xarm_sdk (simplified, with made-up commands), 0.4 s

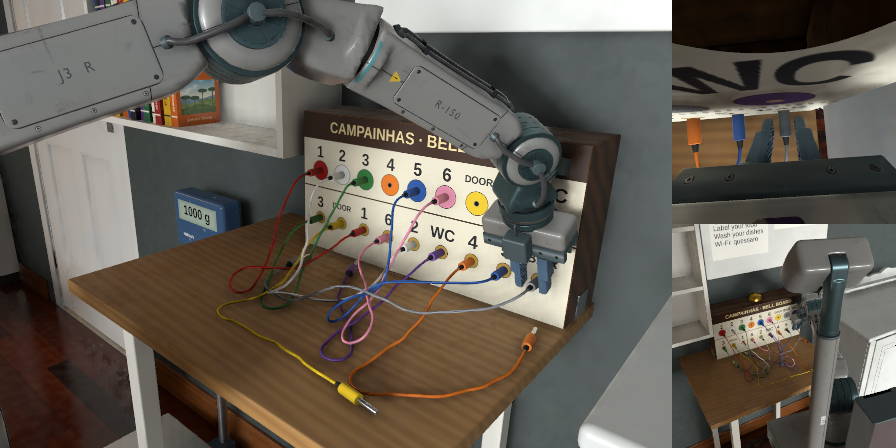R 816 -162 73, 42 8 -90, 18 -98 0, 24. Camera 160 -542 394, 58 75 -32, 79 -61 1
arm.set_servo_cartesian([816.3, -161.7, 72.7, -179.8, -25.2, 10.1])
arm.set_gripper_position(186)

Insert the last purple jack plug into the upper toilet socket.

arm.set_servo_cartesian([792.8, -142.7, 122.0, -179.7, -25.3, 11.7])
